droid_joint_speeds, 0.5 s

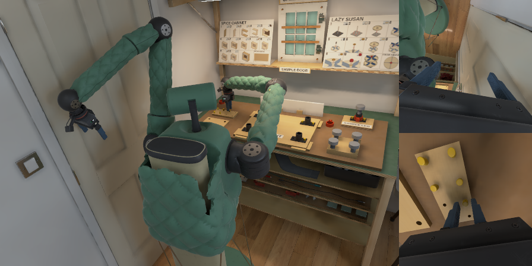R joints 102 1 -109 65 -71 78 -23, 888 188 61, 0 0 -100, 99 -12 0, 27. L joints 157 -3 24 134 20 84 13, -120 426 426, 32 12 -94, 6 99 15, 110. Torso joints 573. Base. Camera -825 -530 991, 74 44 -51, 43 -89 -14

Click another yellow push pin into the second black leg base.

[-0.02, 0.00, 0.00, 0.00, -0.01, 0.00, 0.00, 1.00, 0.00, 0.00, 0.00, 0.00, 0.00, 0.00, 0.00, 0.00, 0.001, 0.000, 0.000, 0.000]
